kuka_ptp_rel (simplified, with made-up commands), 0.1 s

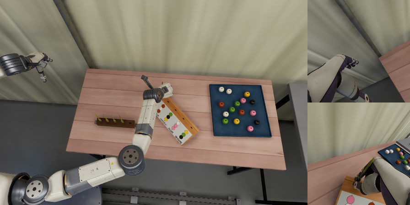R joints 86 75 -98 65 70 -43 66, 604 -673 93, 28 16 -95, 53 -85 1, 0, tips 16 38 125, 17 52 126, 6 44 68, -10 41 60, -22 40 55. L joints 110 -1 -90 69 -106 84 -109, 616 -108 306, 0 0 -100, -100 0 0, 96, tips 15 12 123, 21 -106 124, 4 -106 125, -13 -107 122, -28 -104 102. Torso joints 644. Base. Camera 56 -646 1151, 41 2 -91, 0 -100 -2

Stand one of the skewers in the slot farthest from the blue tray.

R: PTP_REL {A1 -0.49, A2 -0.16, A3 -0.09, A4 -0.22, A5 -0.02, A6 0.53, A7 0.23}
R: GRIP(0.2)
